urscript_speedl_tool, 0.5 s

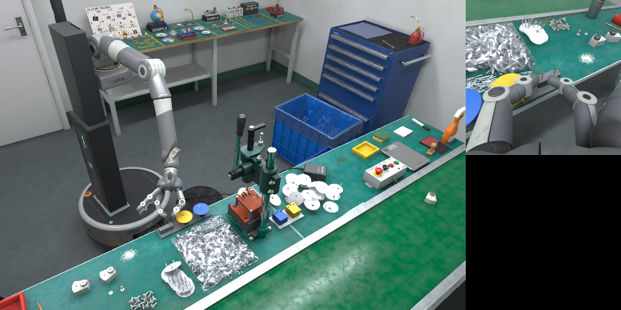R -242 1127 1018, 6 44 -90, -100 -4 -8, 14, tips 0 -20 176, 30 125 157, 0 17 178, -30 125 157. Base. Camera 1937, 2 62 79, 100 -3 0

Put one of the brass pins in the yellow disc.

speedl(in_tool([0.001, 0.000, 0.005, 0.00, 0.01, 0.00]), a=5)
rq_move(242)
set_thumb([0.000, 0.008, -0.002])
set_index([0.000, -0.007, 0.004])
set_middle([0.000, -0.009, -0.003])
set_ring([0.000, -0.007, 0.004])
set_base([0.000, 0.000, 0.000])
